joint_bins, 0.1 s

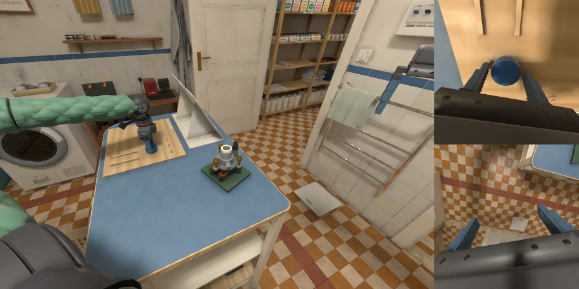R joints 111 51 -81 119 -66 105 -93, 598 -188 1215, 0 0 -100, 24 97 0, 110. L joints -16 95 8 113 91 -80 -27, 590 614 886, 0 0 -100, 79 62 0, 64. Torso joints 596. Base. Head 26 36. Camera 139 41 1371, 73 35 -59, 44 -90 0

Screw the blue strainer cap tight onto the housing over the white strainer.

128 128 128 128 128 128 128 255 128 128 128 128 128 128 128 149 128 128 128 128 128 128
